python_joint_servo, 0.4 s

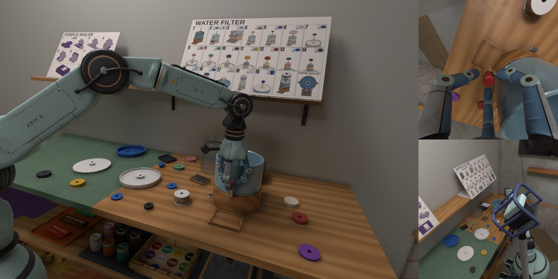R joints 54 39 63 10 72 -57, 360 -495 146, 1 0 -100, 100 0 1, 39, tips 0 -27 146, 24 14 146, -24 14 146. Torso joints 165. Base. Camera -280 -638 484, 90 32 -29, 34 -94 5
arm.servo_j([0.948, 0.673, 1.092, 0.174, 1.261, -0.994])
arm.gripper.move(0.039)
arm.move_thumb(0.000, -0.027, 0.146)
arm.move_index(0.024, 0.014, 0.146)
arm.move_middle(-0.024, 0.014, 0.146)
torso.move(0.165)
base.move(0.000, 0.000, 0.000)

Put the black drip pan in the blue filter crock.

arm.servo_j([0.953, 0.661, 1.054, 0.172, 1.310, -0.990])
arm.move_index(0.024, 0.013, 0.146)
